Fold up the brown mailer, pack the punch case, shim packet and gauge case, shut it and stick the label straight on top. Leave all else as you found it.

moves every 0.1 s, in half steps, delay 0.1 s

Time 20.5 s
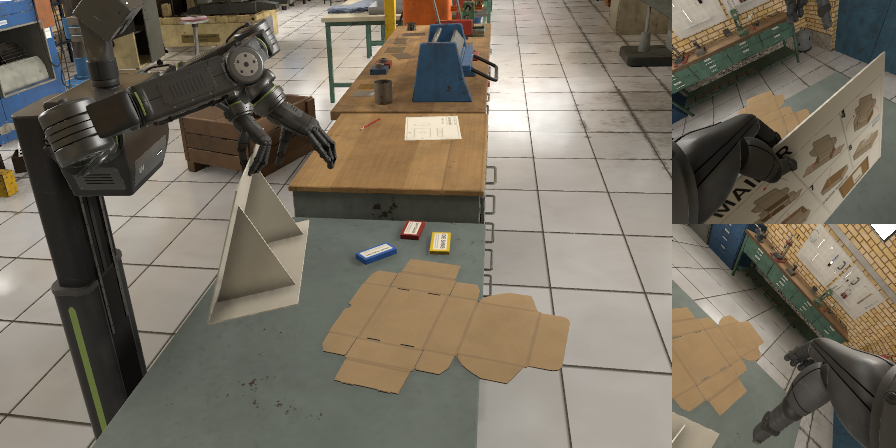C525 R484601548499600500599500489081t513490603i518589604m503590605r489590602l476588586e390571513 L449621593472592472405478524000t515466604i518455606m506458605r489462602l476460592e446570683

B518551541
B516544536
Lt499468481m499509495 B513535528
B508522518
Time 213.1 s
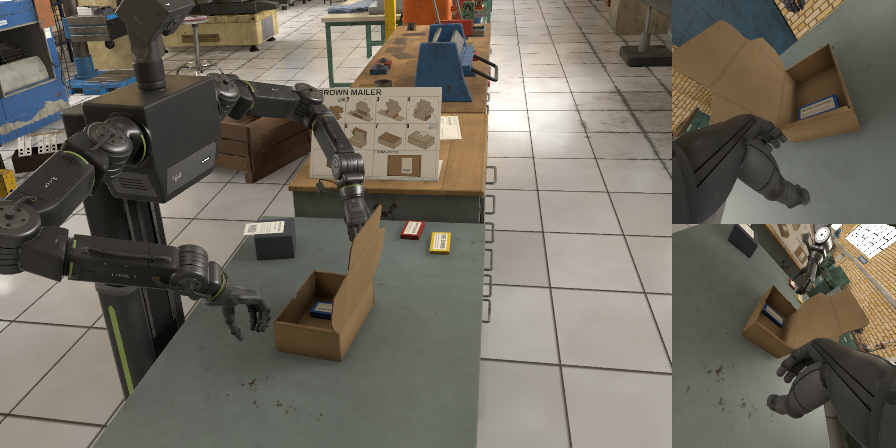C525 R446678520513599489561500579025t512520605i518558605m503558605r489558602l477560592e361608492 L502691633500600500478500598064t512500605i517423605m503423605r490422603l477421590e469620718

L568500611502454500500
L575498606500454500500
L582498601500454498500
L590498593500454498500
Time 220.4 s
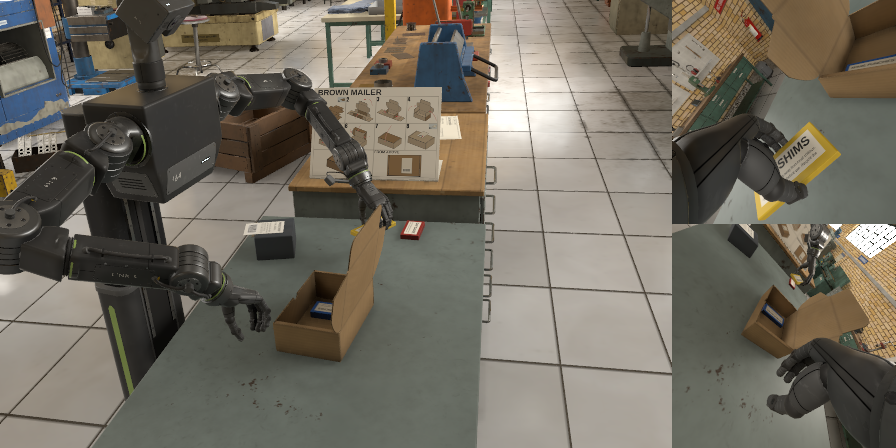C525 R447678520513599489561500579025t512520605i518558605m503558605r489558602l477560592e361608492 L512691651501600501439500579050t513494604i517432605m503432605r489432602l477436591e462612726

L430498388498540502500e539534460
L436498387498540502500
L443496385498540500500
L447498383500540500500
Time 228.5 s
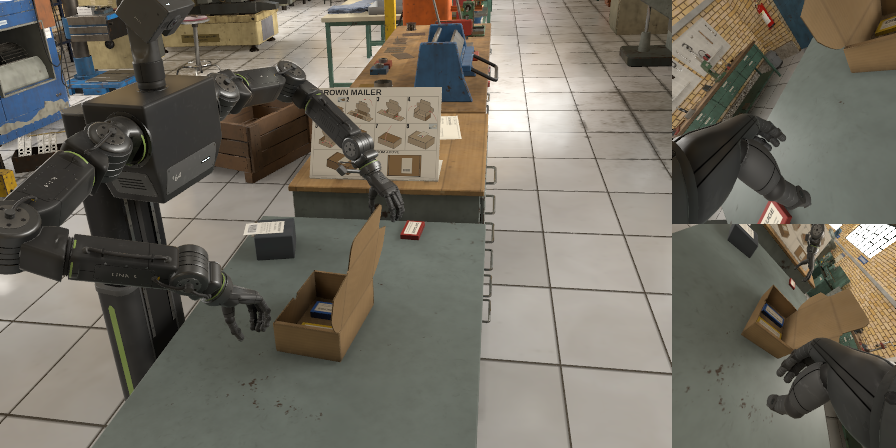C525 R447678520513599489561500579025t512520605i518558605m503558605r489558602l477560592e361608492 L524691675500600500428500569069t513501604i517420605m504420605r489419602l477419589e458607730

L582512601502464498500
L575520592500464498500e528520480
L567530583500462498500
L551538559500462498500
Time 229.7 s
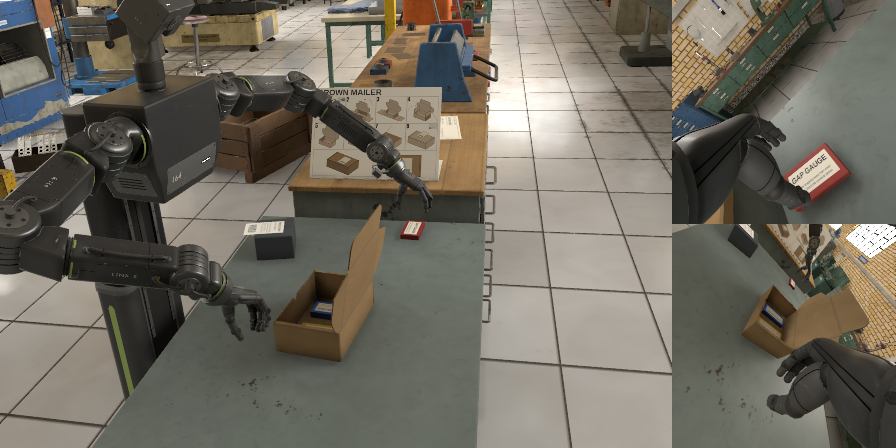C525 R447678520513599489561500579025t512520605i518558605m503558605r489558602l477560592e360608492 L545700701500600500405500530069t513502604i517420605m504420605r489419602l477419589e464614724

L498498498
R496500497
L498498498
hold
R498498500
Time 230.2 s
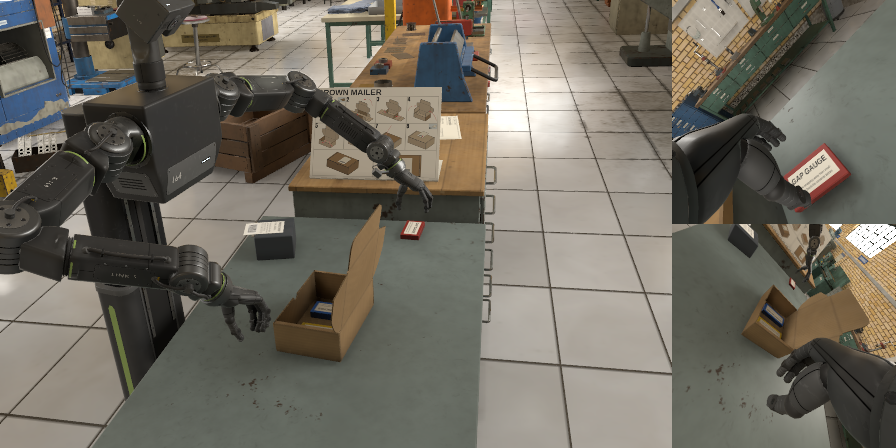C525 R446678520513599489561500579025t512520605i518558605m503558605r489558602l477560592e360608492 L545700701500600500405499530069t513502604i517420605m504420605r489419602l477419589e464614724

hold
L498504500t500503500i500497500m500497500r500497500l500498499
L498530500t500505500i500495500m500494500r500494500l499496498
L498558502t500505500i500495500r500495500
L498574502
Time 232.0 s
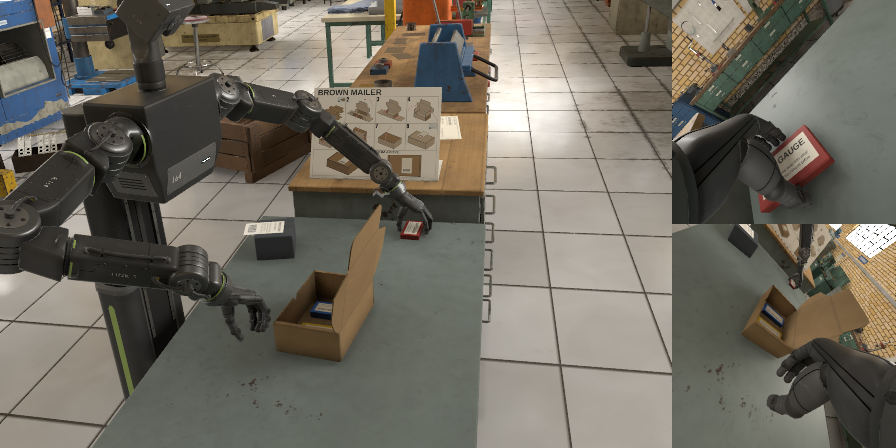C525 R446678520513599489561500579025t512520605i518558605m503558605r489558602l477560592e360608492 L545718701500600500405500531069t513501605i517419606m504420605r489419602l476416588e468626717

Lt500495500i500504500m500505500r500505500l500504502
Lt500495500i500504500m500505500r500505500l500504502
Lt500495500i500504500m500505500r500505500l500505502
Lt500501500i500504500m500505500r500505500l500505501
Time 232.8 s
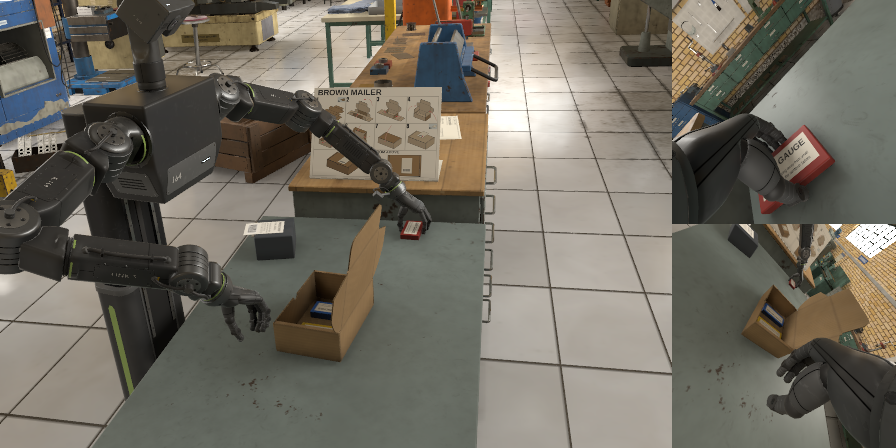C525 R447678520513599489561500579025t512520605i518558605m503558605r489558602l477560592e360608492 L545718701500600500405499531055t513497604i517430605m503429605r489431602l477429592e468626717

Lr500499500l500505500
L498498500t500495500i500501500m500501500r500501500l500502500
Lt500486500i500504500m500504500
Lt501478499i500509499m500506499r500503500
L498496500t501477498i500511498
L498480500t501478498i500514498m500506499r500504499l500501500
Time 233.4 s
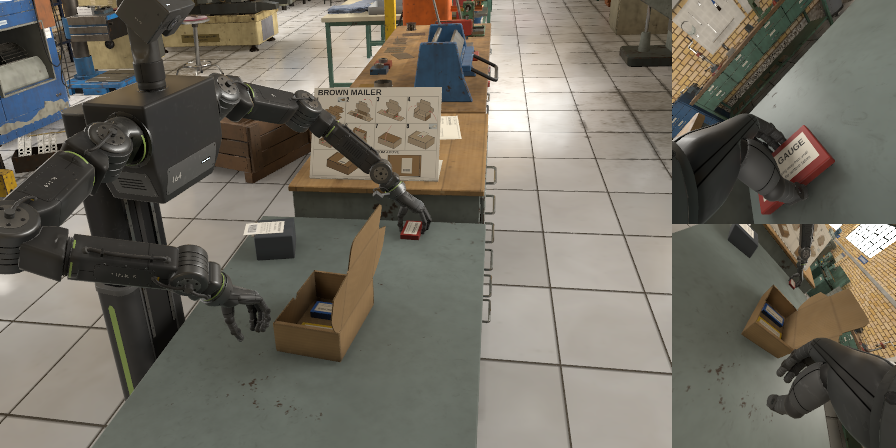C525 R446678520513599489561500579025t512520605i518558605m503558605r489558602l477560592e360608492 L545718701500600500405499531052t513495605i517431606m503430605r489431602l477433592e468626717

L498460500
L498432500
L494410497500502498500t500478497
L483398483500512500500
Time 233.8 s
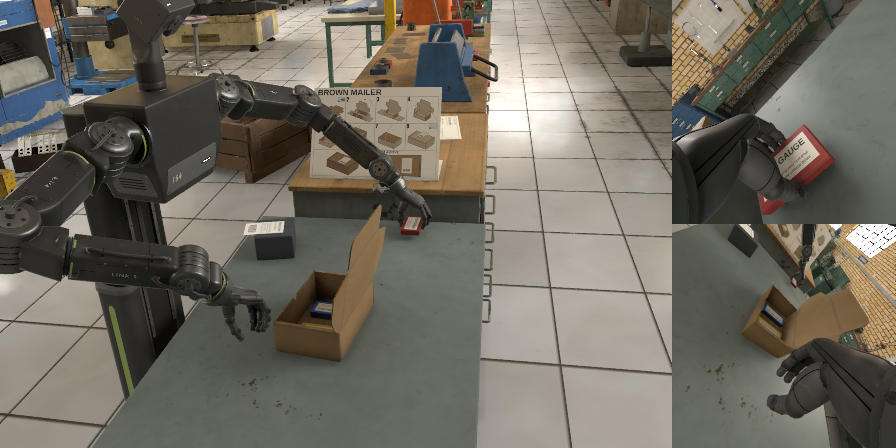C525 R447678520513599489561500579025t512520605i518558605m503558605r489558602l477560592e360608492 L546711701500600501405500531051t514495605i517431605m503431605r489432602l477434592e466619721

L466398462500524500500
L446418436500534500500
L429440417498538500500
L419464407498538502500
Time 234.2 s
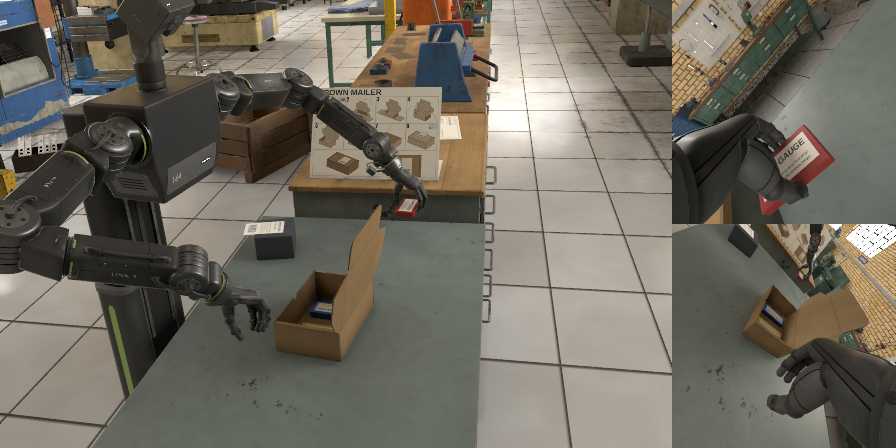C525 R446678520513599489561500579025t512520605i518558605m503558605r489558602l477560592e360608492 L541696696501600501409500541051t513495605i517431605m503431605r489432602l477434592e462611726

L415478402500538502500
L416488398500538502500
L416494396500538502500
L417496394498538502500
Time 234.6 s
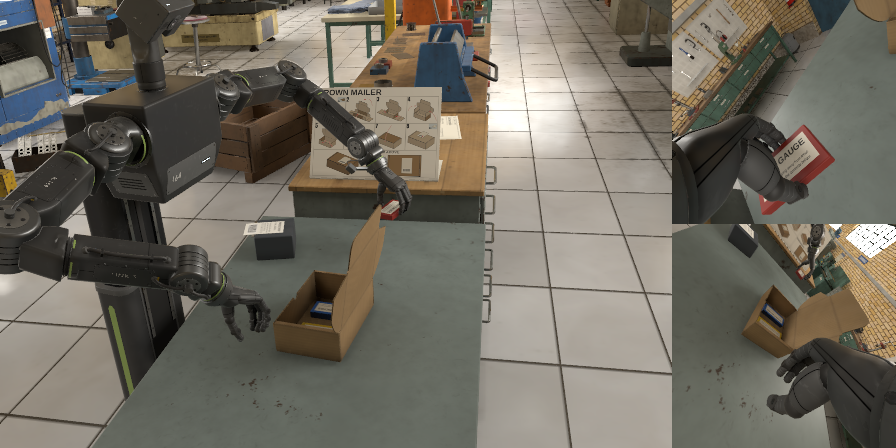C525 R446678520513599489561500579025t512520605i518558605m503558605r489558602l477560592e360608492 L527691679501600501421500561051t513495605i517431605m503431605r489432602l477434592e458607730

L419498393498540502500
L423498391498540500500
L428500388500538500500e530522477
L432498387500538500500t499478497r501504500
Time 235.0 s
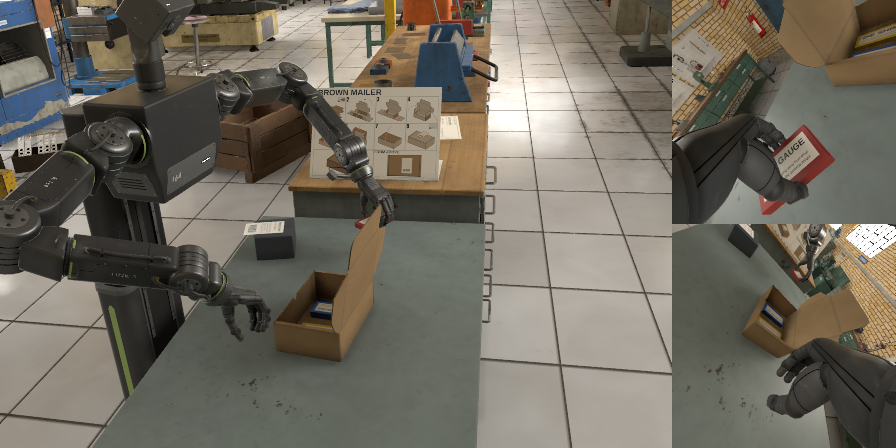C525 R446678520513599489561500579025t512520605i518558605m503558605r489558602l477560592e360608492 L513691661501600501437500578051t513495605i517431605m503431605r489432602l477434592e459609729

L437498386500538502500
L441498384500538502500
L443498383498538502500
L447496381498538500500
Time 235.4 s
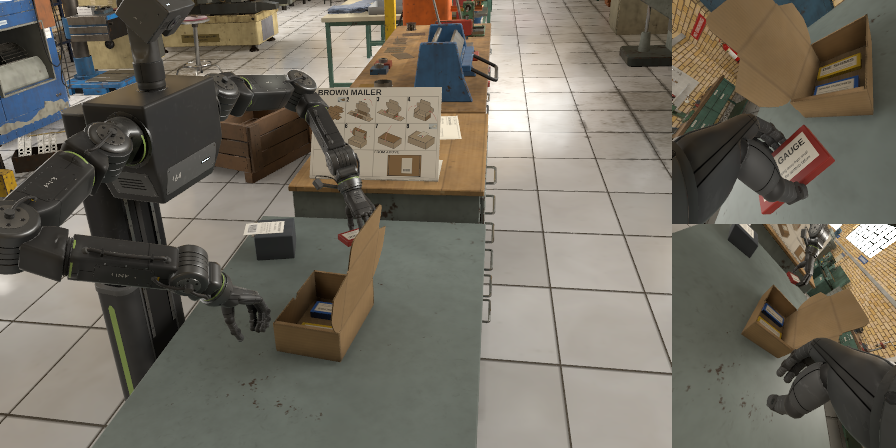C525 R446678520513599489561500579025t512520605i518558605m503558605r489558602l477560592e360608492 L502691640500600501457499590051t513495604i517431605m503431605r490432602l477434592e466614722

L449496382498538500500
L452498380500538500500e557540418
L454498380500538500500e556536410
L458498379500538500500e556530400
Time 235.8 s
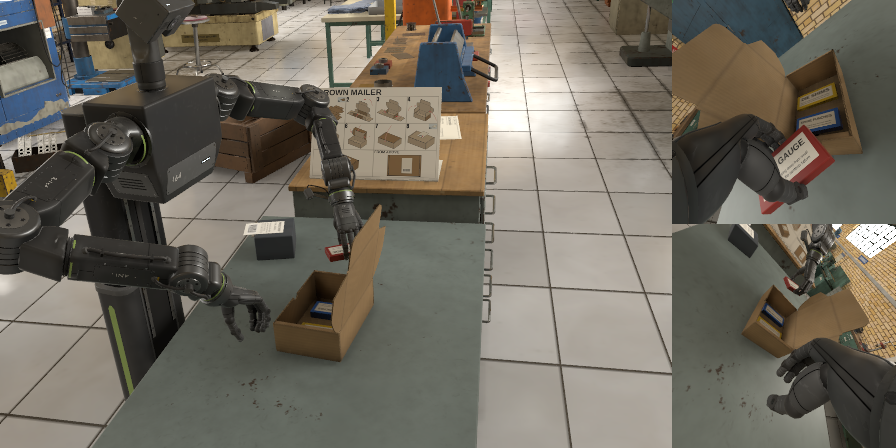C525 R446678520513599489561500579025t512520605i518558605m503558605r489558602l477560592e360608492 L493691619500600500479500598051t513495604i517432605m503431605r490431602l477434592e475622711

L458498379498536500500e549528395
L458498379498536500500
L458498381498536500500
L459500385500538500500
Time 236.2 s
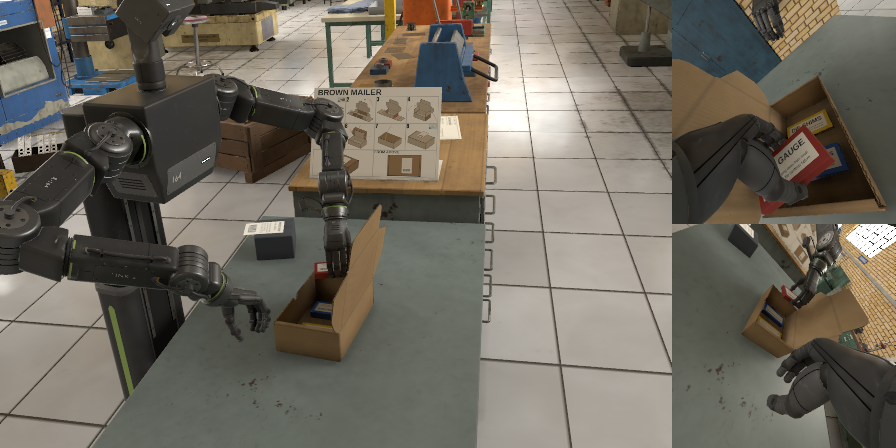C525 R446678520513599489561500579025t512520605i518558605m503558605r489558602l477560592e360608492 L486691597500600500502500600051t513495604i517432605m503431605r490431602l477434592e484627692

L462502394498538500500
L467506409498538500500
L474510428498534500500
L483508458498524498500
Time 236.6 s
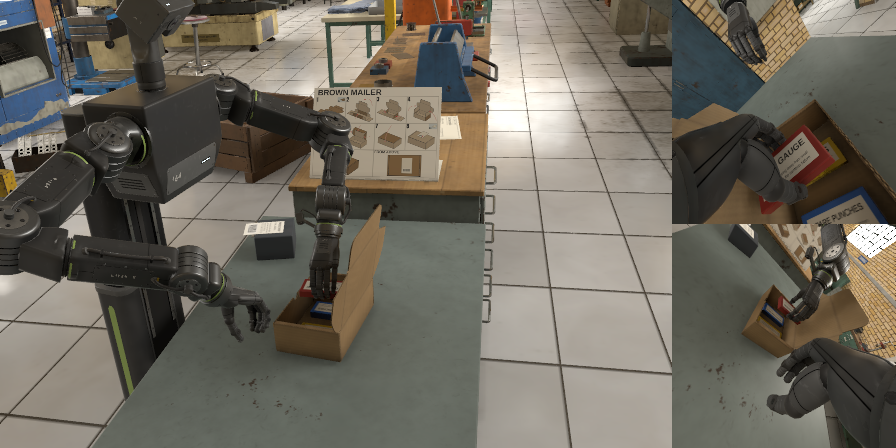C525 R446678519513599489561500579025t512520605i518558605m503558605r489558602l477560592e360608492 L480692578500600500525500597051t513495604i517432605m503431605r490431602l477434592e488631672

L491502482
hold
hold
hold
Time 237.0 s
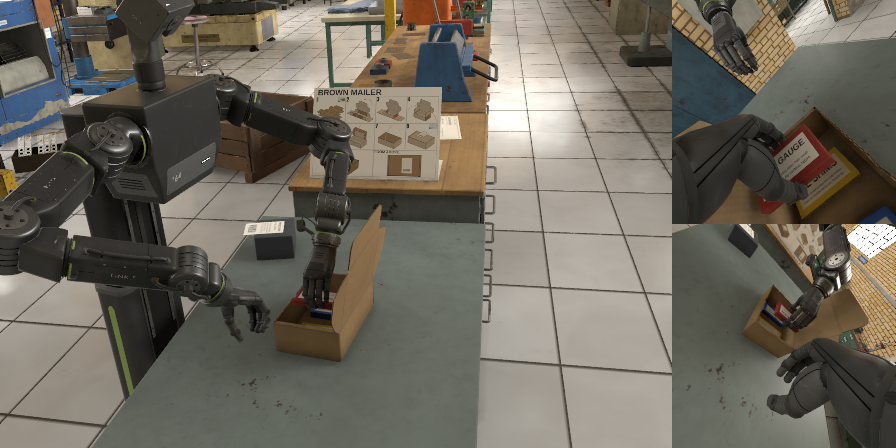C525 R446678519513599489561500579025t512520605i518558605m503558605r489558602l477560592e360608492 L478693572501600500535500594051t513495604i517432605m503431605r490431602l477434592e488631665

hold
hold
R499498504 L499498504
R499498506 L499498506
hold
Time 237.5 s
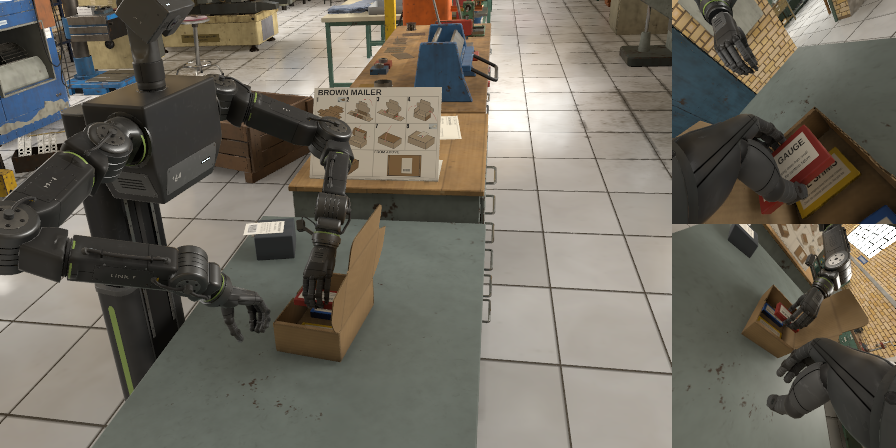C525 R446678520513599489561500579025t512520605i518558605m503558605r489558602l477560592e360608492 L478693572501600500535500594051t513495604i517432605m503431605r490431602l477434592e488632665

hold
hold
L499518504
L499538504
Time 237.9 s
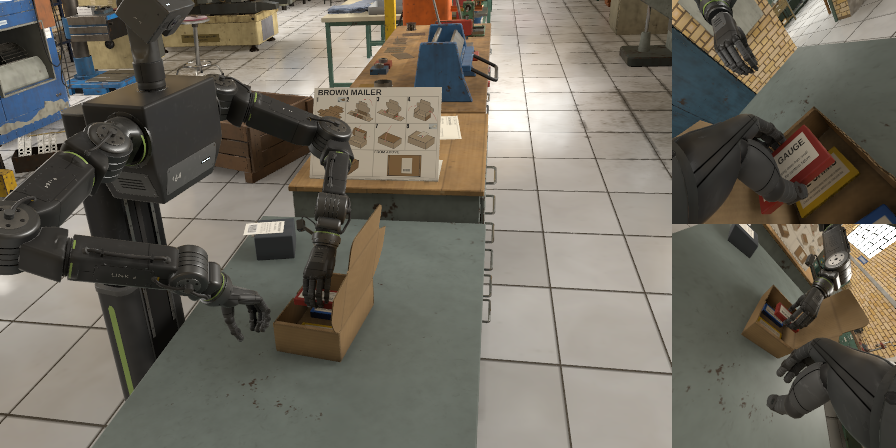C525 R446678520513599489561500579025t512520605i518558605m503558605r489558602l477560592e360608492 L478693572501600500535500594051t513495604i517432605m503431605r490431602l477434592e488632665

L497556504e490522488
L498562502500500500500
L498568502
L499570504t501478497
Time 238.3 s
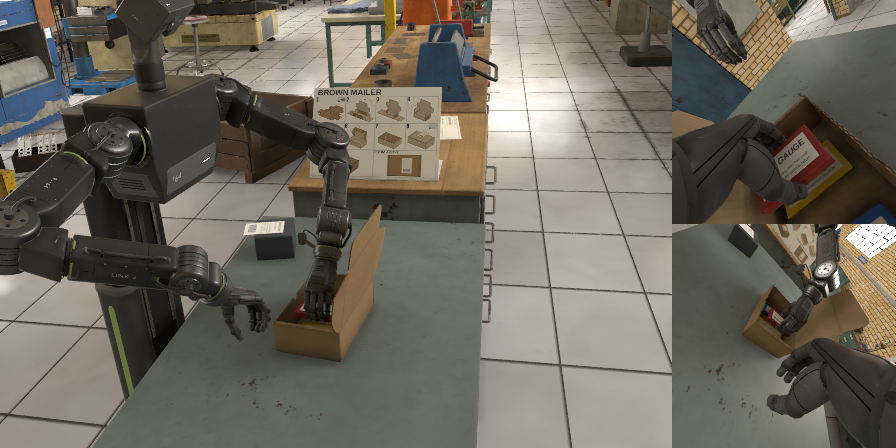C525 R446678520513599489561500579025t512520605i518558605m503558605r489558602l477560592e360608492 L478705572500600500535500594051t513495604i517432605m503431605r490431602l477434592e486637663

L499558504
L499540504
L500520502
L498508502
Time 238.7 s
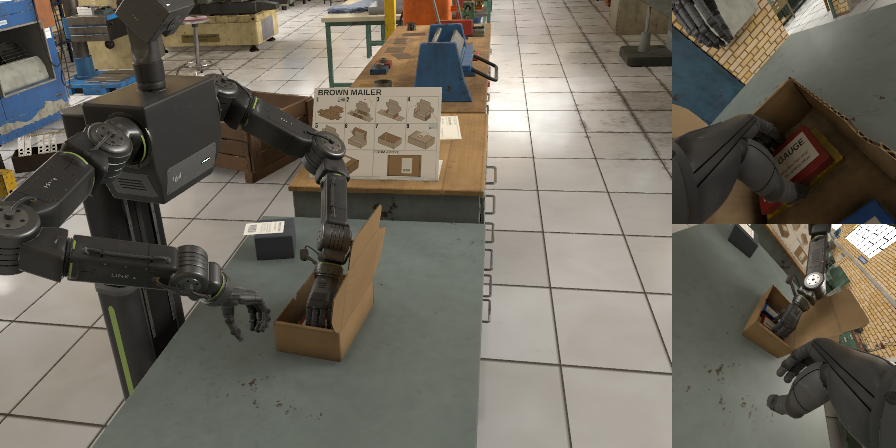C525 R446678520513599489561500579025t512520605i518558605m503558605r489558602l477560592e360608492 L478713572500600500535500594051t513495604i517431605m503431605r490432602l477434592e483640662

hold
hold
hold
Lt500489500i500507500m500503500r500502500
Lt500500501i500501500m500501500r500501500
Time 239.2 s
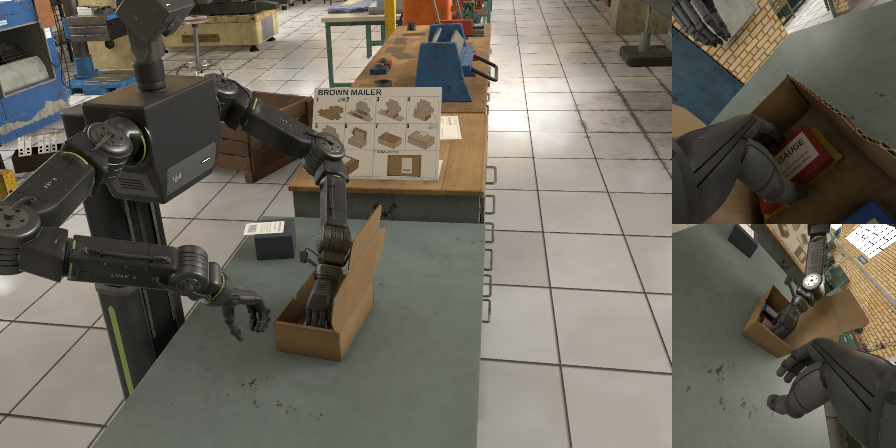C525 R446678520513599489561500579025t512520605i518558605m503558605r489558602l477560592e360608492 L478714572501600500535500594051t513495604i517431605m503431605r490432602l477434592e483641661

Lt500501500i500499500m500499500r500499500l500499500
Lt500501500i500498500m500498500r500498500l500498500
Lt500501500i500497500m500497500r500497500l500497500
Lt500502500i500497500m500497500r500496500l500496500
Lt500507500i500491500m500491500r500490500l500488498
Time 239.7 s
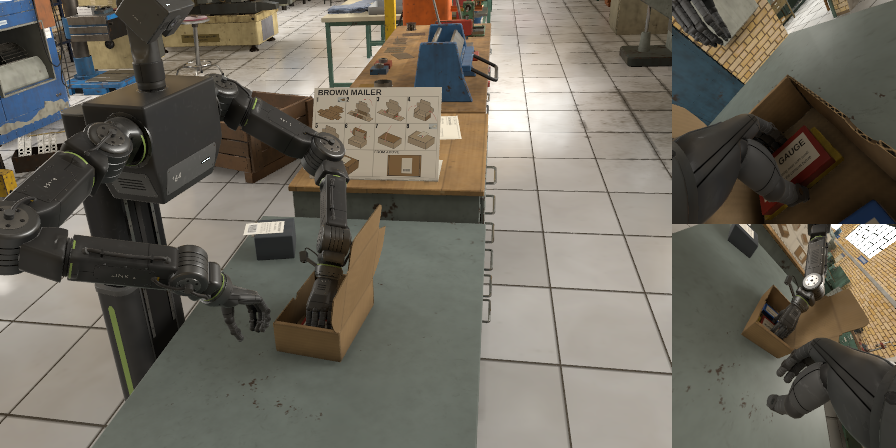C525 R446678520513599489561500579025t512520605i518558605m503558605r489558602l477560592e360608492 L478714572501600500535500594056t513498604i517429606m503429605r490430602l477432592e483641661

Lt500505500i500491500m500491500r500490500l500487497
Lt500502500
hold
L499488504l499499500
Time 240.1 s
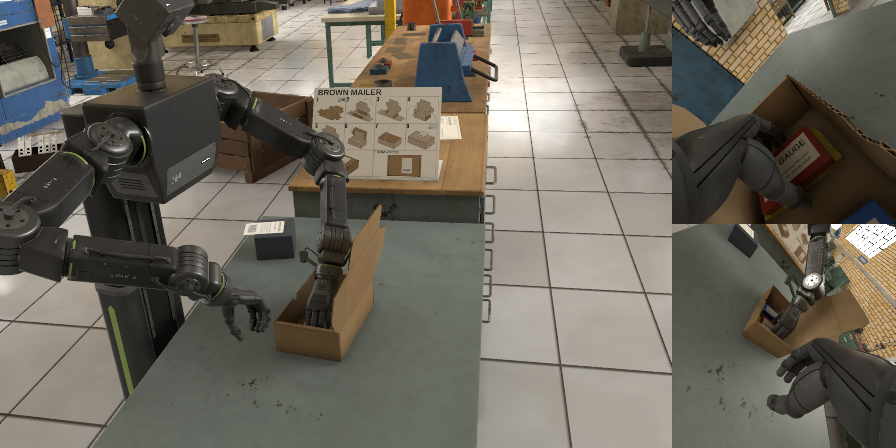C525 R446678520513599489561500579025t512520605i518558605m503558605r489558602l477560592e360608492 L478714572501600500535500594071t513503604i518420606m503420605r490419602l477419589e483641661

L499468504l500501501
L500438502l499500500
L498408502e526454515
L500398502
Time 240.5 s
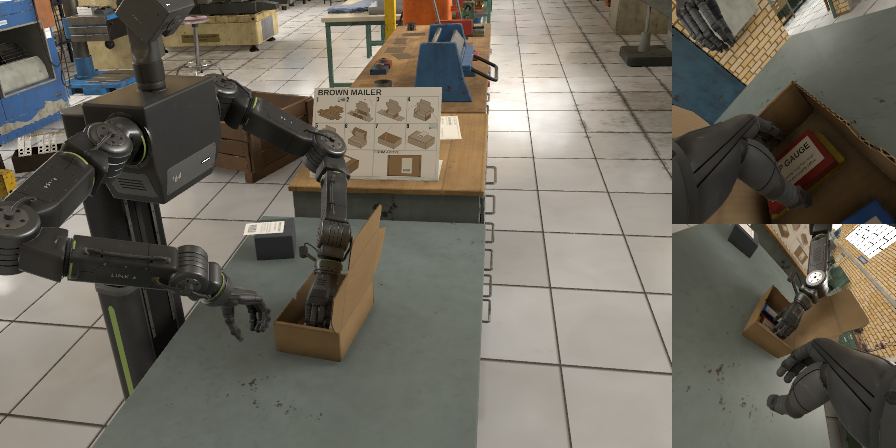C525 R446678520513599489561500579025t512520605i518558605m503558605r489558602l477560592e360608492 L478707572501600500535500594070t513502605i518419606m503419605r490419602l477419589e486637664

L498406502
L498432502l500501500
hold
L499486504l501500500
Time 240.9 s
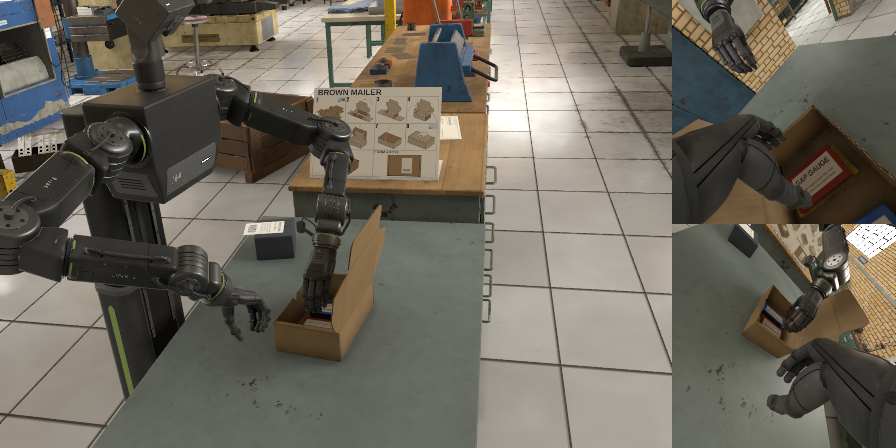C525 R446678520513599489561500579025t512520605i518558605m503558605r489558602l477560592e360608492 L478693572501600500535500594070t513502605i518419606m503419605r490419602l476419589e488631665

Ll500499500
hold
hold
R506496499510510502500i500501500m500501500r500501500l500501500 L503482509496488510500t500494500i500505500m500506500r500505500l500507503
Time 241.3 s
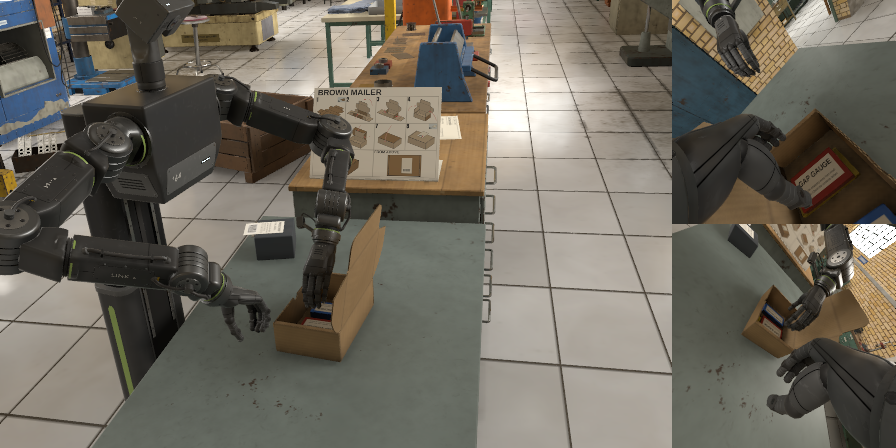C525 R446678520513599489561500579025t512520605i518558605m503558605r489558602l477560592e360608492 L478692572501600500535500594070t513502605i518419606m503419605r490419602l477418589e489630666

R517496495521520506500 L505466517491476517500t500489500i500510500m500511500r500510500l500508503
R528494493527526507500 L512452537488468524500t499488500i500511500m500512500r500511500l500509502
R534494494529526509500 L517448554488464524500t499489500i500511500m500512500r500511500l500511501
R536494494529528509500 L521452569489464527500t500489500i500511500m500512500r500512500l500511500
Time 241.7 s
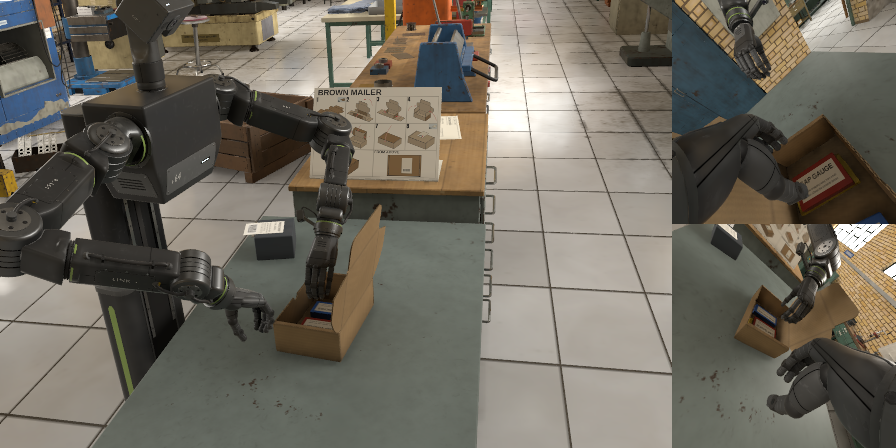C525 R449678519510599498568494573026t512520605i518559605m503559605r489559602l477561592e362609492 L478687575493600496524506597052t513493605i517428606m503429605r490427602l477426592e489630672

R537494496529528509500 L521460577489464527500t500490500i500510500m500505500r500510500l500509500
R537496498529528507500 L522470583489466527500t500498500i500506500m500505500r500505500l500503500e475482599
R538496501529528507500e531514499 L524478585487466526500t500497500i500503500r500503500l500503500e469480598
R538496503529528507500 L523484587487464526500t500498499i500503499
